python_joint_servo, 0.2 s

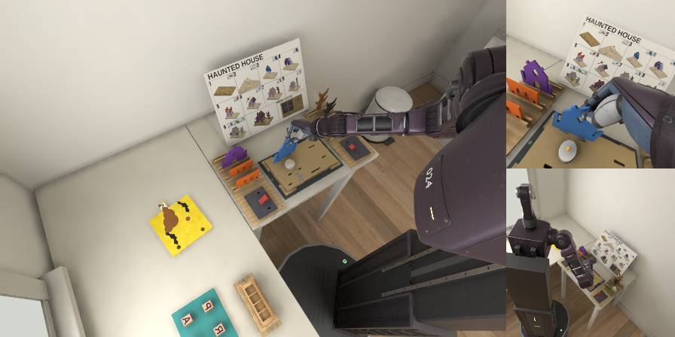R joints -26 32 2 95 -2 -28 76, 351 -361 138, 33 21 -92, 71 -69 10, 0, tips 12 31 104, 20 42 105, 6 43 105, -8 35 47, -19 35 43. Torso joints 926. Base. Camera 353 242 921, 10 -50 -86, -97 -25 3
arm.servo_j([-0.452, 0.557, 0.036, 1.653, -0.035, -0.485, 1.325])
arm.gripper.move(0.000)
arm.move_thumb(0.012, 0.031, 0.104)
arm.move_index(0.020, 0.042, 0.105)
arm.move_middle(0.006, 0.043, 0.105)
arm.move_ring(-0.008, 0.035, 0.047)
arm.move_little(-0.019, 0.035, 0.043)
torso.move(0.926)
base.move(0.000, 0.000, 0.000)

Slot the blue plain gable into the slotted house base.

arm.servo_j([-0.435, 0.533, 0.045, 1.654, -0.054, -0.537, 1.326])
arm.move_thumb(0.018, 0.068, 0.081)
arm.move_index(0.014, 0.022, 0.095)
arm.move_middle(0.003, 0.027, 0.095)
arm.move_little(-0.018, 0.035, 0.042)
